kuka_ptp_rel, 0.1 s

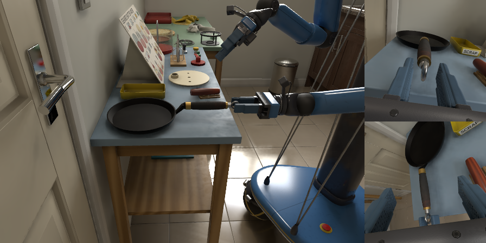R joints 2 -21 139 11 -64 -147, 464 -189 183, 80 15 -58, -27 -77 -58, 94. L joints -49 -8 79 -121 -35 -54, 471 -63 44, 94 -33 0, -33 -94 0, 36. Torso joints 664. Base. Camera 911 544 418, -33 -79 -52, -93 37 1

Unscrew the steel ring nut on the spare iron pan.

L: PTP_REL {A1 0.00, A2 0.11, A3 -0.18, A4 -0.06, A5 -0.03, A6 0.08}
